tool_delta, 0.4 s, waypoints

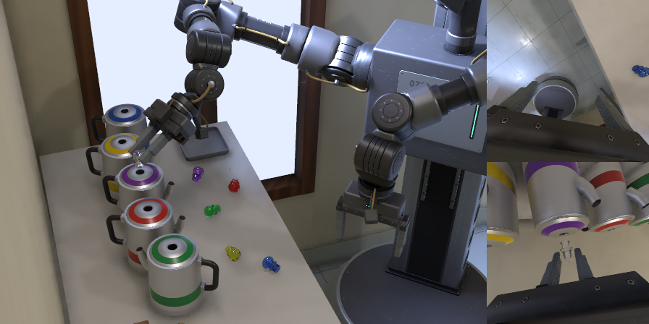R -229 935 1284, -65 47 -59, 67 0 -74, 26. L 241 1015 1096, 0 100 0, -89 0 45, 110. Camera 1917, -1 60 80, 100 1 0

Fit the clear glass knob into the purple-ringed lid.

R503501503500500500474 L500500500
